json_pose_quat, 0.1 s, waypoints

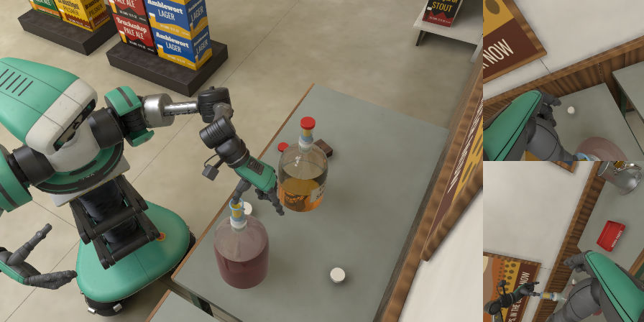R 493 -137 423, 12 98 17, 94 -6 -34, 96, tips 15 -12 123, 21 106 124, 4 106 125, -13 107 122, -28 104 102. L 652 307 390, 10 -14 -98, -79 -62 1, 72, tips 15 12 123, 16 -106 124, 6 -44 75, -10 -40 66, -21 -39 60. Base. Camera 1092 7 1252, -53 32 -79, 57 82 -5
{"right": {"position": [0.493, -0.137, 0.423], "rotation": [0.599, -0.548, -0.335, -0.478], "gripper": 0.096, "thumb": [0.015, -0.012, 0.123], "index": [0.021, 0.106, 0.124], "middle": [0.004, 0.106, 0.125], "ring": [-0.013, 0.107, 0.122], "little": [-0.028, 0.104, 0.102]}, "left": {"position": [0.652, 0.307, 0.390], "rotation": [0.043, 0.896, -0.436, 0.076], "gripper": 0.072, "thumb": [0.015, 0.012, 0.123], "index": [0.016, -0.106, 0.124], "middle": [0.006, -0.044, 0.075], "ring": [-0.010, -0.040, 0.066], "little": [-0.021, -0.039, 0.060]}, "base": [0.000, 0.000, 0.000]}

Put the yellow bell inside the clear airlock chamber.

{"right": {"position": [0.493, -0.136, 0.424], "rotation": [0.600, -0.549, -0.333, -0.477]}, "left": {"position": [0.651, 0.308, 0.372], "rotation": [0.042, 0.896, -0.436, 0.079], "index": [0.015, -0.106, 0.124], "middle": [0.006, -0.044, 0.074], "ring": [-0.010, -0.040, 0.065], "little": [-0.022, -0.039, 0.059]}, "base": [0.000, 0.001, 0.000]}
